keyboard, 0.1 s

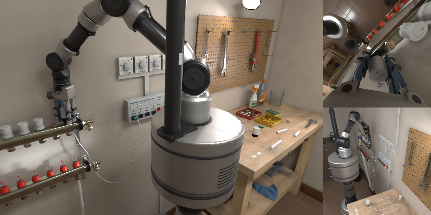R -418 380 851, -8 99 10, -94 -11 33, 41. Camera 689, 1 36 93, 100 -2 0

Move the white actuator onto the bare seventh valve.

> f1 x8
